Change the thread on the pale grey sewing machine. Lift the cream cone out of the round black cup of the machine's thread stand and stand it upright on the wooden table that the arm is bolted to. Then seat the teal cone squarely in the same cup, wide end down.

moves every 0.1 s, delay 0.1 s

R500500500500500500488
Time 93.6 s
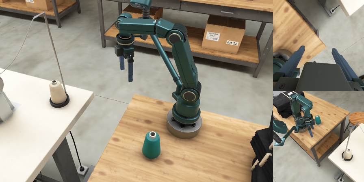C541 R492643439500600500459500591080

R493504501501501502500
R483509503501503505500
R468517506502505510500
R455523508503507515500
R445527508504509519500
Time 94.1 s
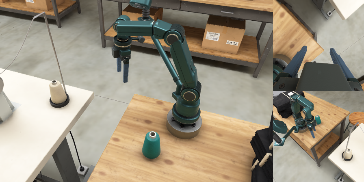C541 R486646440493600502463496593068

R442527508504510521500
R441525507503510522500
R443523506502510523500
R445520505501510523500
R448518504500510523500
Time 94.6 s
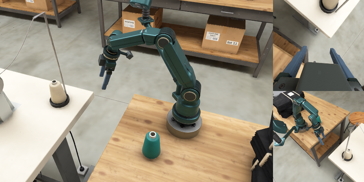C541 R462657443466594509479483596068

R451515502500510523500
R454513501499509523500
R457511499498509524500
R460509499497508524500
R464506498497508524500
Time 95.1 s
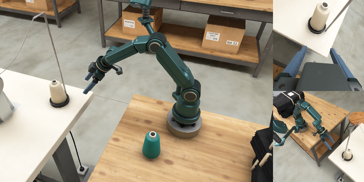C541 R441664444437576515500481598068

R467504497496508523500
R471501496496507523500
R474499494495506523500
R478497493494505523500
R481495492494505523500
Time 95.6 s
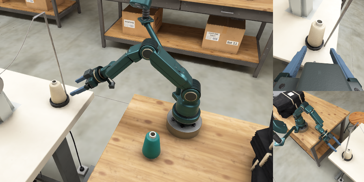C541 R430665442419556518514488598068

R486494493494504521500
R490494494495503517500
R495496496496501512500
R497497498
hold
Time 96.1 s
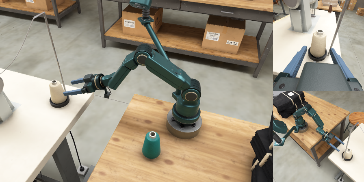C541 R425663440408535518520500598068

hold
hold
R492502503
R483505505
R469509508
R461511510
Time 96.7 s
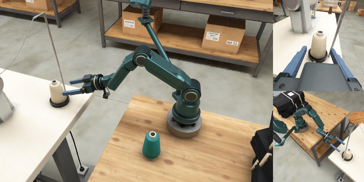C541 R423663440408534518519500598068

R460511509
R466509507
R473507505
R479505504
R487503503
